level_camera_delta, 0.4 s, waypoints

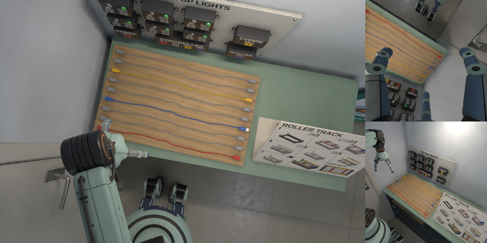R -167 759 -19, 0 100 0, -98 0 18, 142, tips 0 -82 147, 71 41 147, -71 41 147. Base. Camera 2015, 2 100 8, 100 -2 0

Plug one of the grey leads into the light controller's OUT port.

R500500500 B513459502
